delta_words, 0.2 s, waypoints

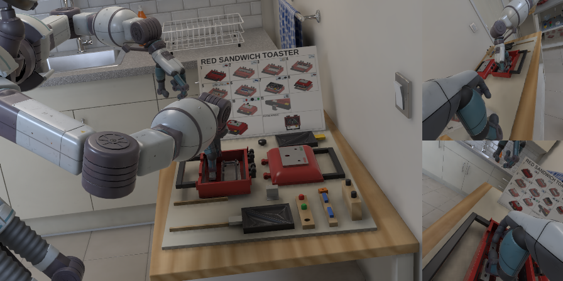R -77 722 1676, -3 100 0, 5 0 100, 11, tips 23 35 134, 27 77 136, 9 56 79. L -192 574 1957, 0 100 0, -74 0 68, 28, tips 24 -25 134, 24 -92 136, 9 -54 92. Base. Camera 754, -4 35 93, 99 11 0

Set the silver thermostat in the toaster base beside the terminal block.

R down 6 near 1 tipaway 0 close 11t505529485i505474485m500500500 L right 0 open 1t500500500i500500500m500500500 B500500500
